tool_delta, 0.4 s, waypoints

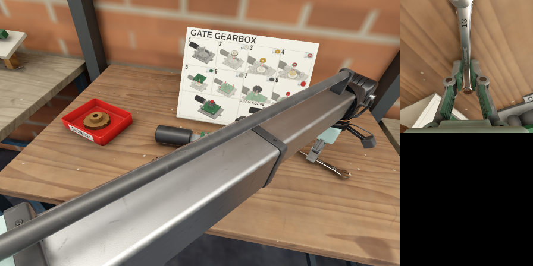R 375 485 456, 0 100 0, -64 0 -76, 12. Base. Camera 512, 4 68 74, 100 -6 0

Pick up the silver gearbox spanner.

R494501462496496387488 B500500500
